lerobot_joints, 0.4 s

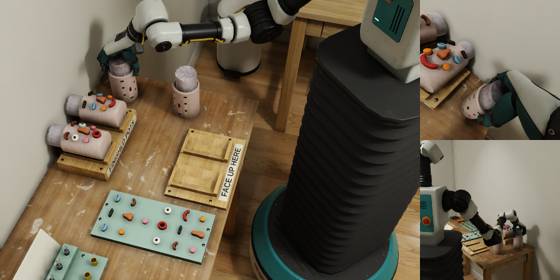R joints 24 27 81 5 -74 33, 536 -480 106, -1 0 -100, 79 -61 0, 70, tips 15 6 125, 21 91 126, 4 91 125, -13 86 121, -27 87 109. Torso joints 418. Base. Camera 857 549 1107, -32 -53 -78, -86 51 1
{"j1.pos": 23.6, "j2.pos": 26.7, "j3.pos": 80.7, "j4.pos": 4.7, "j5.pos": -73.9, "j6.pos": 33.5, "grip.pos": 73, "thumb_x.pos": 15.3, "thumb_y.pos": 6.0, "thumb_z.pos": 124.7, "index_x.pos": 21.2, "index_y.pos": 90.6, "index_z.pos": 125.8, "middle_x.pos": 4.0, "middle_y.pos": 90.8, "middle_z.pos": 125.4, "ring_x.pos": -12.6, "ring_y.pos": 85.9, "ring_z.pos": 121.5, "little_x.pos": -27.1, "little_y.pos": 86.8, "little_z.pos": 108.9, "t1.pos": 418.3, "forward.pos": 0.0, "left.pos": 0.0, "turn_left.pos": 0.0}

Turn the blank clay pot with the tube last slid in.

{"j1.pos": 21.4, "j2.pos": 31.7, "j3.pos": 83.0, "j4.pos": 18.9, "j5.pos": -69.5, "j6.pos": 18.3, "grip.pos": 57, "thumb_x.pos": 15.8, "thumb_y.pos": 28.2, "thumb_z.pos": 123.5, "index_x.pos": 20.3, "index_y.pos": 76.9, "index_z.pos": 125.9, "middle_x.pos": 4.0, "middle_y.pos": 81.3, "middle_z.pos": 124.3, "ring_x.pos": -12.6, "ring_y.pos": 85.2, "ring_z.pos": 121.4, "little_x.pos": -27.0, "little_y.pos": 86.8, "little_z.pos": 108.9, "t1.pos": 418.4, "forward.pos": 0.0, "left.pos": -0.1, "turn_left.pos": 0.0}
